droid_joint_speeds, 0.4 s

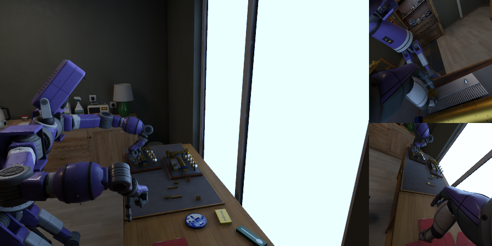R joints 116 82 -88 83 122 -71 -62, 471 -430 206, 0 0 -100, 54 84 0, 47, tips 15 4 124, 15 89 126, 7 43 74, -10 40 66. L joints 110 39 -102 51 113 -104 -151, 505 320 83, 3 0 -100, 96 29 3, 19, tips 15 -29 124, 24 -63 125, 6 -63 125, -10 -43 55. Torso joints 417. Base. Camera 456 -1191 748, 25 93 -27, 97 -26 0

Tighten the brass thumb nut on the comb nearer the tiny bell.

[0.00, 0.00, 0.00, 0.00, 0.00, 0.00, 0.00, 0.51, 0.000, 0.000, 0.000, 0.000, 0.000, 0.000, 0.000, 0.000, 0.000, 0.000, 0.000, 0.000, -0.02, 0.03, 0.04, -0.01, 0.05, 0.03, 0.14, 0.74, 0.001, 0.011, 0.001, 0.001, -0.014, 0.001, 0.000, -0.013, 0.001, 0.000, 0.000, 0.000, 0.000, 0.000, 0.000, 0.000]
